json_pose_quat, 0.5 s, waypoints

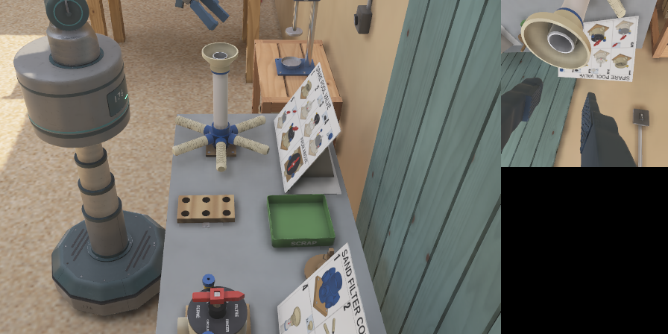R 489 146 480, 79 -13 -60, 17 98 2, 57. Base. Camera 899 -1351 1192, -15 74 -65, 97 22 3
{"arm": {"position": [0.489, 0.146, 0.480], "rotation": [0.444, 0.083, 0.892, -0.029], "gripper": 0.057}, "base": [0.000, 0.000, 0.000]}

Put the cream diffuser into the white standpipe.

{"arm": {"position": [0.481, 0.149, 0.502], "rotation": [0.444, 0.079, 0.892, -0.027], "gripper": 0.060}}
